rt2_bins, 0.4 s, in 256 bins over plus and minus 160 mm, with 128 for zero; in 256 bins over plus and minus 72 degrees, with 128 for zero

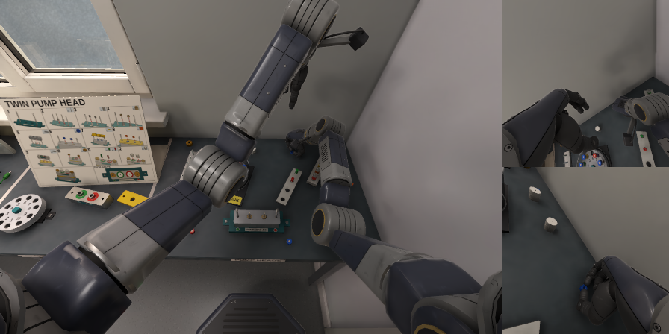R 679 -171 1, 0 0 -100, 87 49 0, 2, tips 18 33 107, 18 57 108, 7 44 66, -10 41 59, -22 40 53. L 603 -107 314, -1 0 -100, -100 2 1, 56, tips 15 -11 125, 24 -82 126, 6 -82 126, -10 -40 66, -21 -39 59. Base. Head 0 52. Camera 110 -1 635, 61 0 -79, 0 -100 0

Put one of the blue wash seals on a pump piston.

0 126 129 140 128 128 128 255 128 128 128 128 128 128 128 128 128 128 128 128 128 128 128 128 128 128 128 128 128 107 128 128 128 128 128 128 128 128 128 128 128 128 128 128 128 128 128 128 128 128
